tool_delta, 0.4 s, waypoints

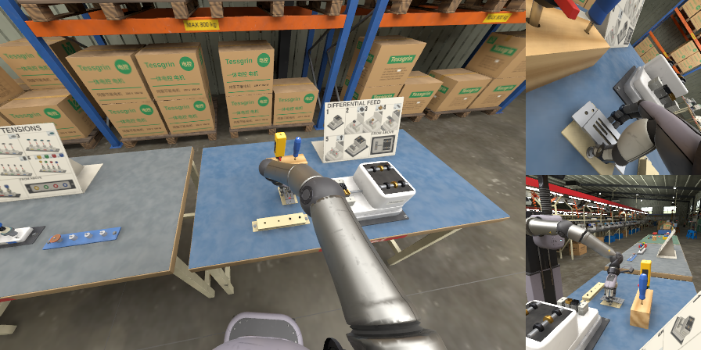R 113 627 471, 0 100 0, 99 0 15, 36, tips 13 14 105, 20 62 106, 5 62 105, -9 33 53. Base. Camera 652, 0 74 67, 100 0 0

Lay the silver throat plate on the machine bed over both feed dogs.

R493516466500500500485t501515497i499492498m500492498r500500498 B500500500
